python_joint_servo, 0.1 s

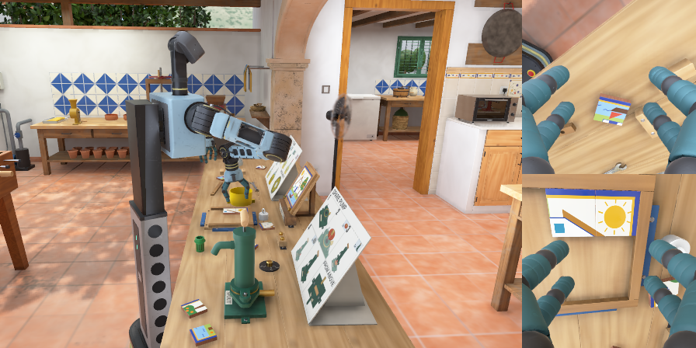R joints 69 29 -109 130 -133 83 -49, 279 -47 107, 17 2 -98, 91 -39 15, 67, tips 19 -41 131, 19 42 131, -19 42 131, -19 -42 131. L joints 82 77 -112 61 -76 64 11, 405 613 109, -1 -1 -100, 87 50 -1, 66, tips 19 41 131, 19 -41 131, -19 -41 131, -19 41 131. Torso joints 798. Base. Camera -438 -1548 706, 47 84 -29, 87 -49 1
right.servo_j([1.206, 0.513, -1.905, 2.276, -2.328, 1.441, -0.851])
right.gripper.move(0.067)
right.move_thumb(0.019, -0.041, 0.131)
right.move_index(0.019, 0.042, 0.131)
right.move_middle(-0.019, 0.042, 0.131)
right.move_ring(-0.019, -0.042, 0.131)
left.servo_j([1.424, 1.351, -1.948, 1.070, -1.327, 1.108, 0.188])
left.gripper.move(0.066)
left.move_thumb(0.019, 0.041, 0.131)
left.move_index(0.019, -0.041, 0.131)
left.move_middle(-0.019, -0.041, 0.131)
left.move_ring(-0.019, 0.041, 0.131)
torso.move(0.798)
base.move(0.000, 0.000, 0.000)

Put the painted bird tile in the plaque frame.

right.servo_j([1.278, 0.918, -1.962, 2.399, -2.340, 1.169, -1.139])
right.move_thumb(0.019, -0.041, 0.130)
right.move_ring(-0.019, -0.041, 0.131)
left.servo_j([1.423, 1.353, -1.948, 1.070, -1.327, 1.107, 0.186])
left.gripper.move(0.067)
left.move_index(0.019, -0.042, 0.131)
left.move_middle(-0.019, -0.042, 0.131)
left.move_ring(-0.019, 0.042, 0.131)
